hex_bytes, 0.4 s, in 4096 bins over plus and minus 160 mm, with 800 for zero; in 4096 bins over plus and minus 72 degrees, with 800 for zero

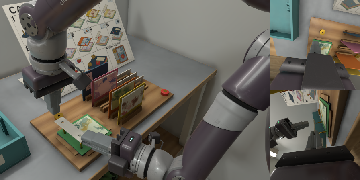R -80 389 337, -91 4 42, 3 100 -4, 2. L -174 351 397, -11 99 9, 66 1 75, 0. Base. Camera 450, 4 59 81, 100 -7 0

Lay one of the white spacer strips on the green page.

7FA8197EC7FF80E7FFFEA800800800800800800FFF800800800
